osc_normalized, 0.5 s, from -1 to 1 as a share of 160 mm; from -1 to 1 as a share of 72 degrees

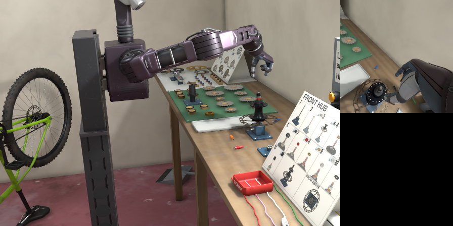R 566 -103 268, -9 19 -98, 96 27 -3, 32, tips 13 8 105, 13 68 105, 5 36 63, -8 34 56, -18 33 50. Base. Camera -22 -1746 673, 12 94 -30, 99 -15 -6

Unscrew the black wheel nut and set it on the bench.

[0.004, 0.087, -0.242, -0.115, 0.012, -0.504, 0.69, 0.000, 0.077, -0.008, 0.001, -0.074, -0.009, -0.007, -0.003, -0.002, -0.002, -0.001, -0.007, 0.004, -0.007, -0.003, 0.000, 0.000, 0.000]
